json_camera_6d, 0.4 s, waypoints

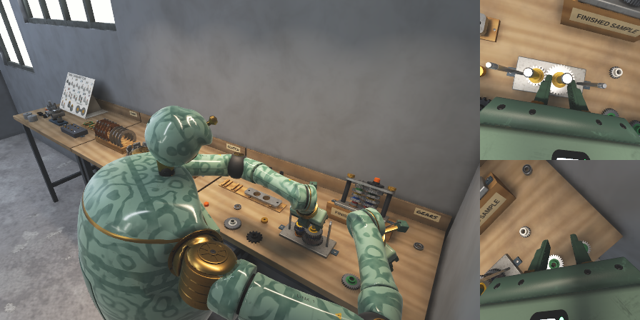R 414 299 858, 48 66 58, 36 45 -81, 41. L 255 228 1031, 33 56 76, 77 30 -56, 31. Base. Camera 1648, -2 -87 -49
{"right": {"position": [0.414, 0.299, 0.858], "rotation": [0.796, -0.605, 0.018, 0.362, 0.452, -0.815], "gripper": 0.041}, "left": {"position": [0.255, 0.228, 1.031], "rotation": [0.543, -0.768, 0.338, 0.773, 0.301, -0.558], "gripper": 0.031}, "base": [0.000, 0.000, 0.000]}

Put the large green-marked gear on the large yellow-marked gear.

{"right": {"position": [0.375, 0.309, 0.875], "rotation": [0.796, -0.605, 0.018, 0.362, 0.452, -0.815], "gripper": 0.041}, "left": {"position": [0.231, 0.168, 0.988], "rotation": [0.540, -0.770, 0.340, 0.778, 0.302, -0.550], "gripper": 0.041}, "base": [0.000, 0.000, 0.000]}
